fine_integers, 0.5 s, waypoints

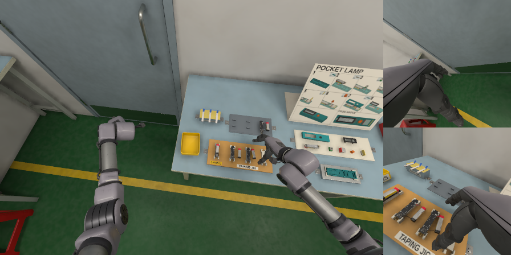R 349 -380 880, 6 31 -95, 95 -32 -5, 95, tips 15 -7 124, 25 100 126, 5 105 125, -11 40 66, -27 37 59. L 663 219 833, 3 20 -98, -93 -34 -10, 96, tips 15 12 123, 26 -105 124, 5 -106 125, -16 -106 122, -40 -102 103. Base. Camera 218 -18 1644, 40 -12 -91, -29 -96 0
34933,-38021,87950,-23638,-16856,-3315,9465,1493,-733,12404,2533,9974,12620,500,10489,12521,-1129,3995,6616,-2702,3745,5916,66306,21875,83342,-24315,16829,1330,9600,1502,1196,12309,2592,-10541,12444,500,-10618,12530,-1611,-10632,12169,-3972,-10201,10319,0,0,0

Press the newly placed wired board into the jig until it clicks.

34564,-37879,87766,-21685,-19668,-1580,7710,1505,466,12424,2583,9988,12543,500,9498,12517,-1145,3989,6556,-2737,3770,5849,66313,21878,83345,-24315,16828,1330,9600,1500,1194,12310,2592,-10540,12445,500,-10616,12531,-1612,-10632,12169,-3972,-10201,10319,11,10,1
